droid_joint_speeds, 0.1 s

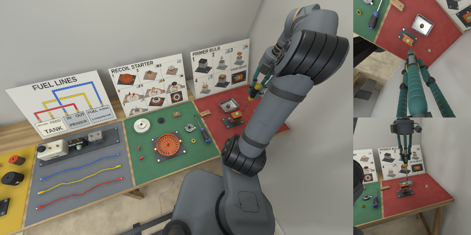R joints -17 25 19 86 -27 90 -152, 564 -3 269, -1 0 -100, 89 45 -1, 33. Torso joints 832. Camera 6 192 772, 51 18 -84, 33 -94 0

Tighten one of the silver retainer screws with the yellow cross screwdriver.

[0.04, -0.04, -0.01, 0.09, 0.11, -0.16, -0.29, 0.88, 0.000]
